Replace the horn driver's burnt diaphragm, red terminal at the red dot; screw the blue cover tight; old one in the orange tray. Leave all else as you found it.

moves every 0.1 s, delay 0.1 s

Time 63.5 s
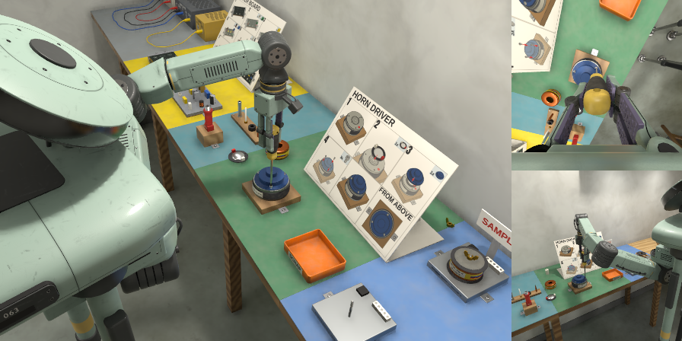C538 R512676505500600501441501419031e427634481

R501501499499441500500e502504502
R501501499499442500500e501500500
R502501500499441500500e502500501
R502501500499441500500e502503502
R501501500499440500500e501502501
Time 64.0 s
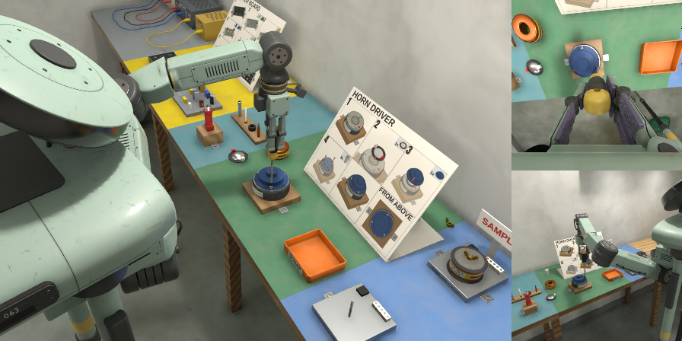C538 R513676505500600501545500411031e428634481

R501501501500441500500e500504502
R501501501500440499500e500500500
R501501501500441499500e500502501
R500501501500440499500e499498499
R500501501499440500500e500501501
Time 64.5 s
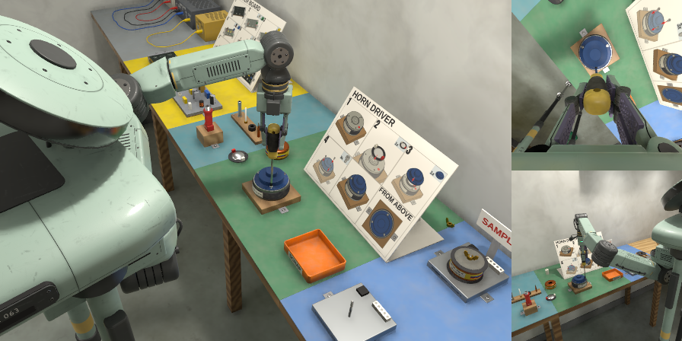C538 R513676506500600500600500500031e428635481

R500501501500440499500e499501500
R500501501500441500500e499503501
R499501501500440500500
R499501501500445500500e498489494
R499501501500466500500
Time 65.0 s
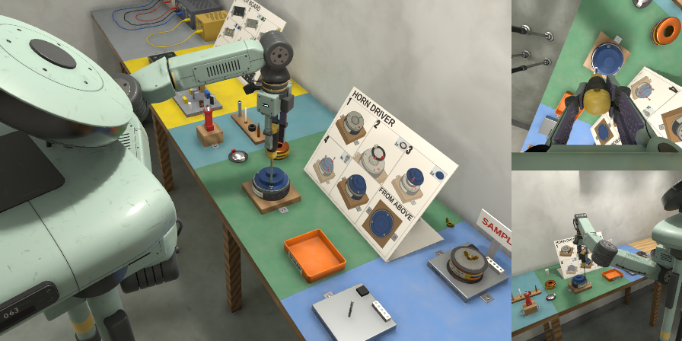C538 R513676506500600500543500590031e428633481

R500501500500488500500
hold
R500501500
R500500501
R500497501
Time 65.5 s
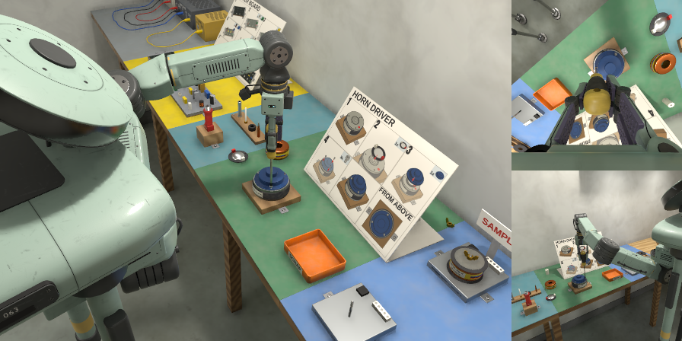C538 R513676506500600500514500599031e428631479

R500492500500504500500
R501490499500523500500
R501491499500544500500
R502491501500553500500
R502489501500553500500
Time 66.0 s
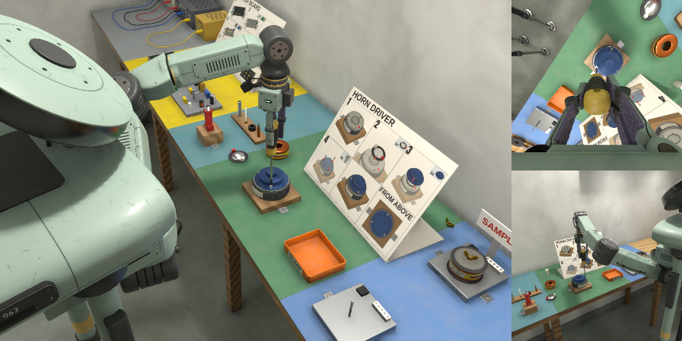C538 R513673506500600500546500589031e429633481

R503489502500554500500
R504490504500556500500
R505494507500554500500
R506498509501554500500e512509506
R507500510501554500500e511503503
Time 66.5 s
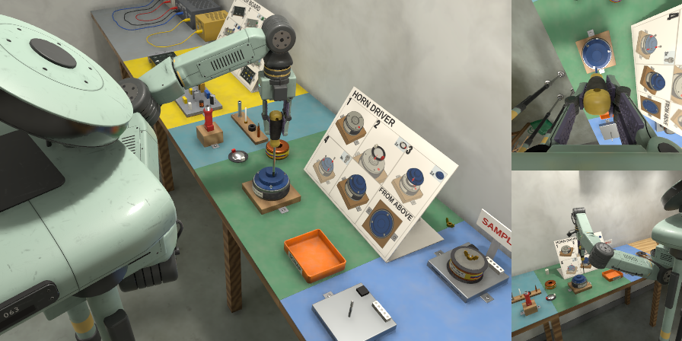C538 R515668508500600500600500507031e434639485

R507500511500555500500e512503503
R508499512500556500500e511498501
R508500512501554500500e509498500
R507500512501555500500e511503502
R507500511500555500500e510500500
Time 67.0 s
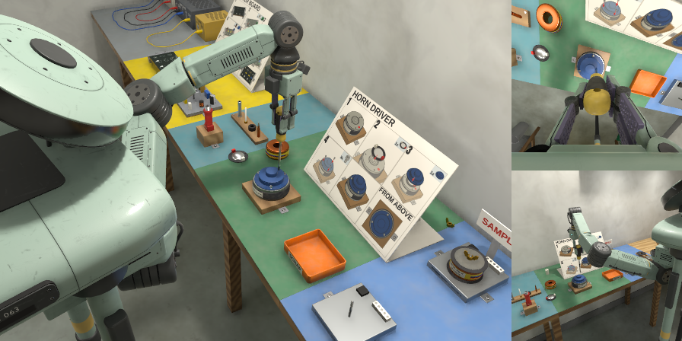C538 R519668514500600500558500419031e440640486

R506500511500554500500e508498500
R505500510500554500500e507503501
R504505509500556500500e505503501
R503510506500554500500e500502500
R501513504500554500500
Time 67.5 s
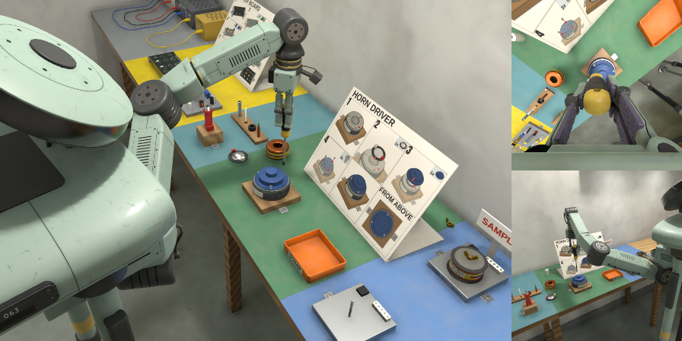C538 R522669520500600500460499408031e445641487

R500514502500555500500e497511504
R500513502500555500500e494503500
R500509501500552500500e496501500
R499506500500532500500
R500506500500508500500
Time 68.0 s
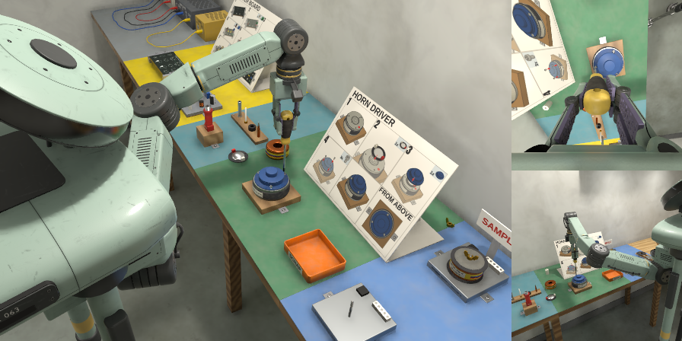C538 R522675521500600500401500484031e444644488

R500504500500478500500
R500502499500455500500
R500502499500445500500
R500502499500443500500
R501502499499442500500
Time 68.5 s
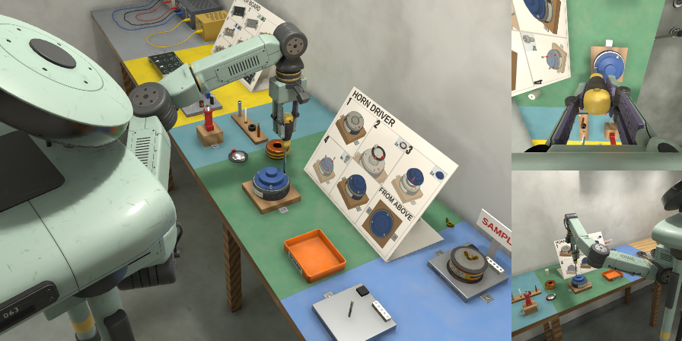C538 R522677521500600500418501443031e442643487

R501502499499443501500
R501502499499443501500e502495498
R501502499499444500500
R501502500499443500500
R502502500499443500500
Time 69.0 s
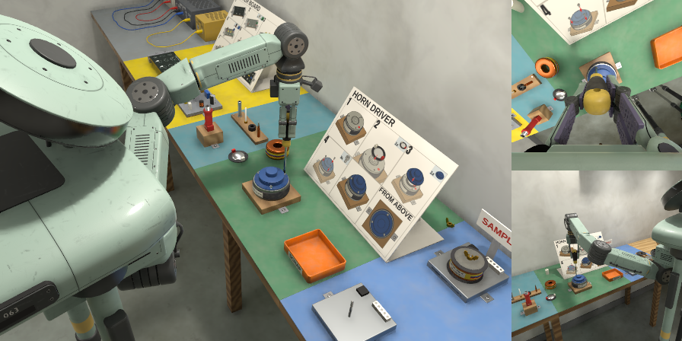C538 R522677521500600501511501401031e442638485

R502502500499444500500
R502502500499444500500e502499499
R501502500500444500500
R501502501499444500500e501500500
R501502501499443500500e501504502
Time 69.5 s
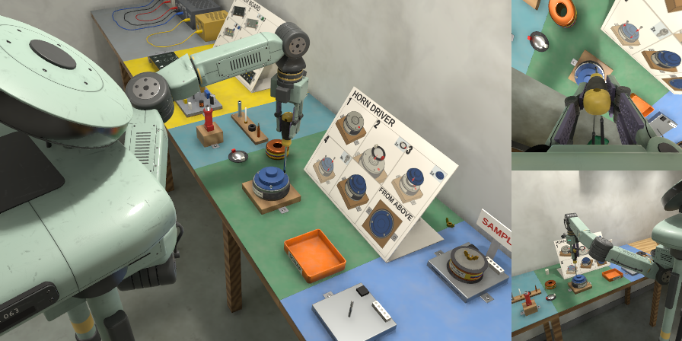C538 R523677521500600500592500462031e443634483

R501502501500443500500
R500502501500443500500e500504502
R500502501500442500500
R500502501500443500500e499502501
R500502501500448500500e499504502
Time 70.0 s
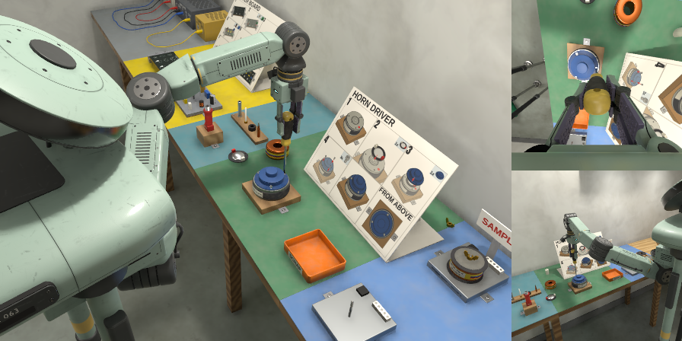C538 R523677522500600500577500563031e443635484

R500502501500467500500
hold
hold
hold
R500498500
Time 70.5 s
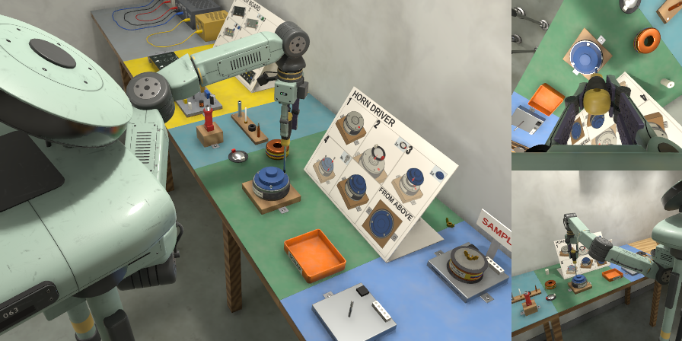C538 R523677522500600500537500593031e443635484

R500495500500504500500
R500494500500525500500
R501497499500548500500
R501500499500558500500
R501501499500559500500
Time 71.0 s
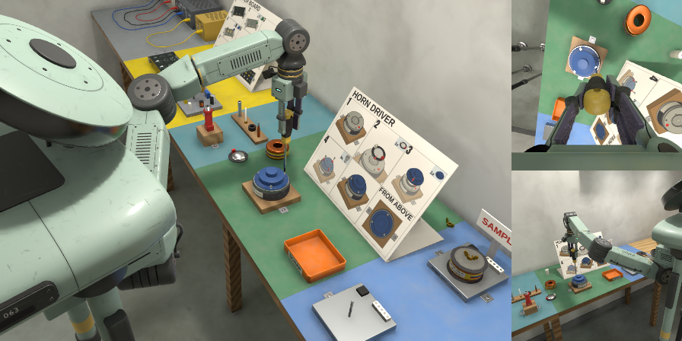C538 R523675522500600500575500566031e444636485

R500499499500560500500
R500499499500559500500
R500500499500559500500
R500501498500559500500
R499500499500560500500
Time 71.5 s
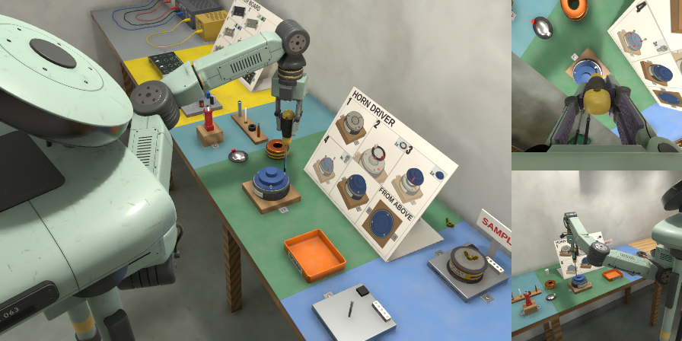C538 R523675521500600500592500461031e444642487

R499500499500560500500e500503501
R499500500500559500500
R499499500500559500500
R499499500500559500500e499499500
R499500500500559500500e498494498
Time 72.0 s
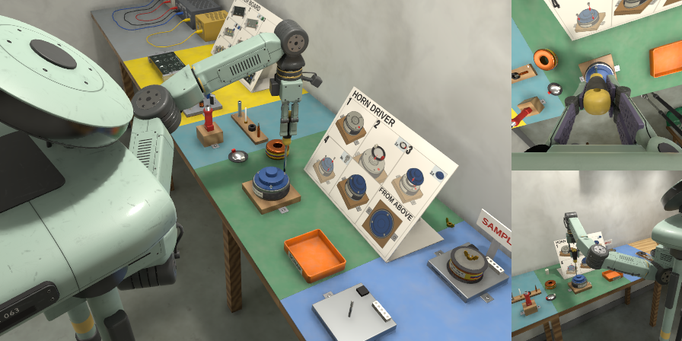C538 R523675521500600500505500400031e444645488

R499500500500559500500
R499500501500560500500e499502500
R499500501500560500500e500496499
R499500501500559500500
R499499501500559500500
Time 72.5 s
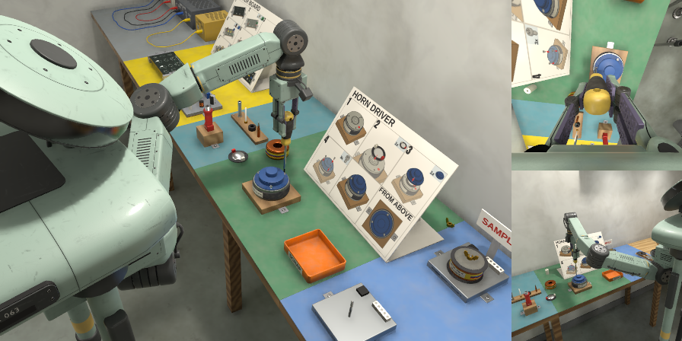C538 R522675521500600500412500452031e443644488

R500500501500559500500e500497499
R501500501500559500500
R500500501500555500500
R500503501500535500500
R500505500500509500500
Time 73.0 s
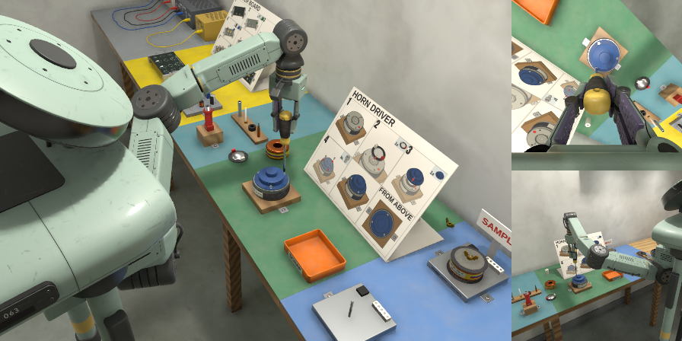C538 R522676522500600500415500552031e444645488

R500504499501477500500e497495498
R499503499500453500500e496490496
R499502499500443500500
R500502499500441501500
R501502499500439501500
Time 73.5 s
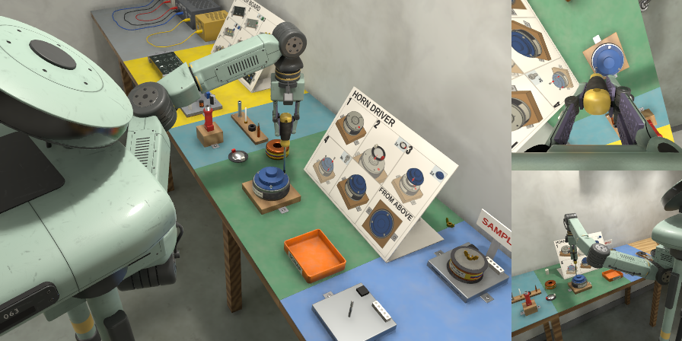C538 R522677521501600500400501502031e442643487

R500502499499440501500e500495498
R500502499500441500500
R501502499500441500500
R501502500499441500500
R501502500499441500500
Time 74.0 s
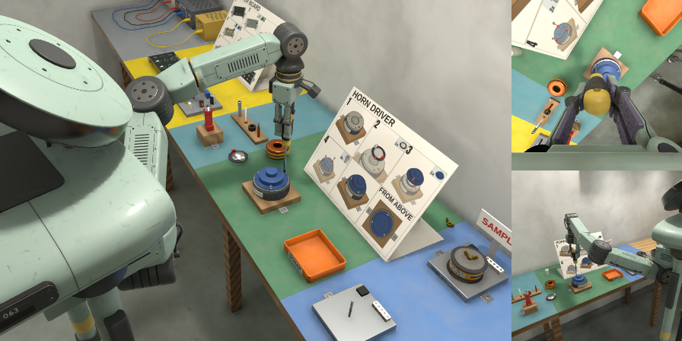C538 R522677521500600501466501406031e442638485

R501502500499441500500
R501502500499441500500e502500500
R502502500499440500500
R502502500499439500500e502502501
R501502500500440500500e501502502
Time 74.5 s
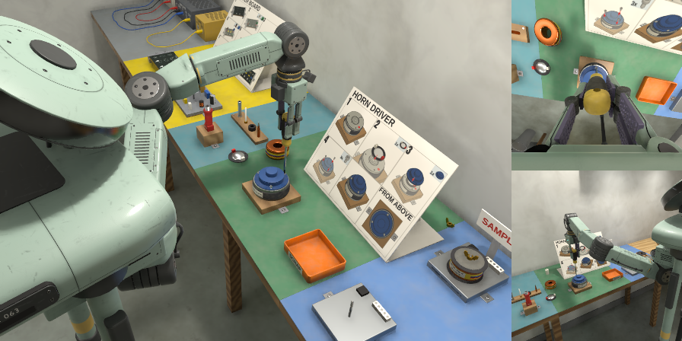C538 R523677521500600500570500428031e442634484

R501502500500441500500e501501501
R501502501499441500500e501503501
R501502501499440500500
R500502501500441500500e500498499
R500502501500441500500e499504502
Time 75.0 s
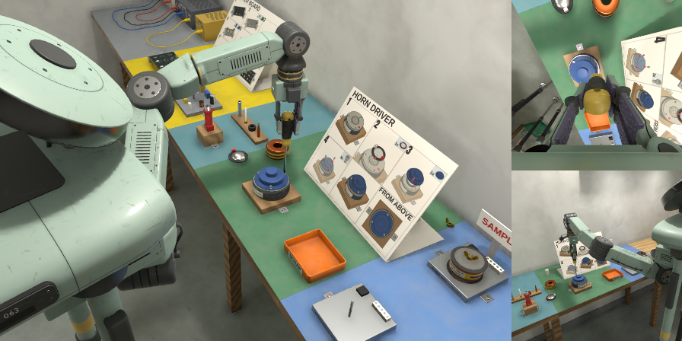C538 R523677522500600500595500531031e443634484

R500502501500440500500e499504502
R500501501500444500500
R500498500500465500500
R500495500500491500500
R500494500500523500500
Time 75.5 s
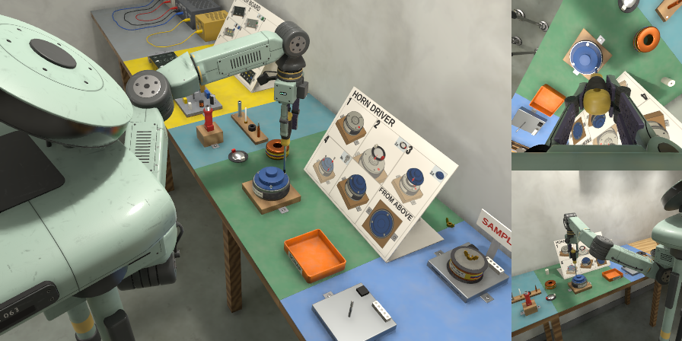C538 R523676522500600500538500592031e443633483

R501497499500547500500
R501500499500558500500
R501500499500559500500
R500500499500559500500
R500500499500560500500
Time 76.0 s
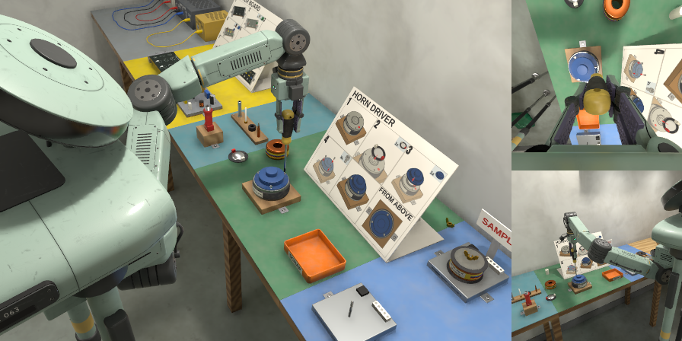C538 R523675521500600500596500527031e444637485

R500500499500561500500
R499500499500561500500
R499500499500559500500
R499500499500560500500
R499500499500560500500
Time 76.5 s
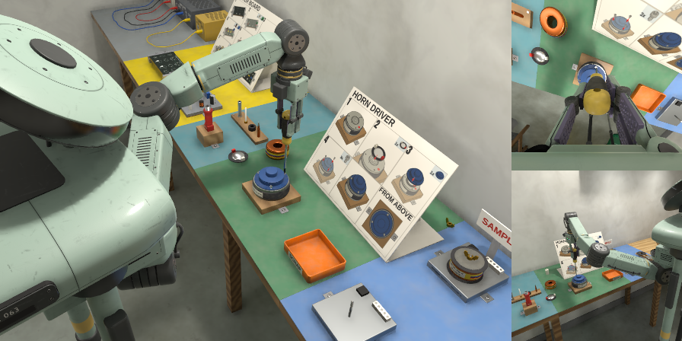C538 R523675521500600500566500424031e444643487

R499500500500559500500e500503501
R499500500500561500500
R499499500500559500500e499496498
R499500500500561500500e498494498
R499499501500561500500
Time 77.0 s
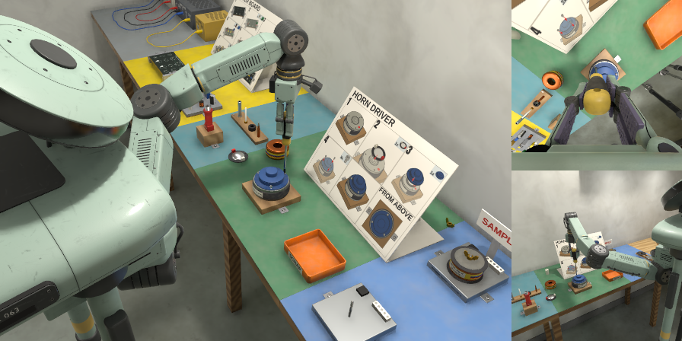C538 R522675521500600500473500404031e444644488

R499499501500559500500
R499500501500560500500e498497498
R500501501500561500500
R500499501500559500500
R501500501500559500500e500498499
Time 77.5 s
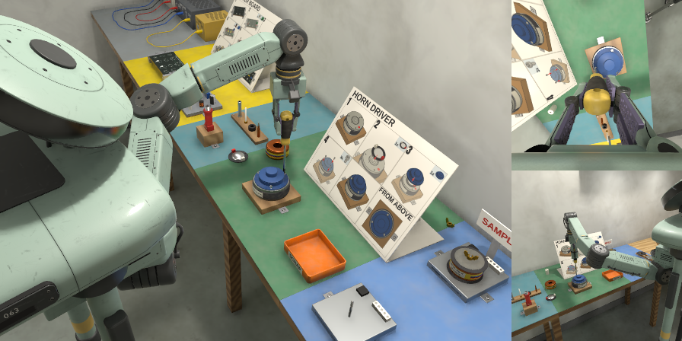C538 R522675521500600500400500495031e443644488

R501500501500556500500
R500499501500535500500e500498499
hold
hold
R500499499501500500500
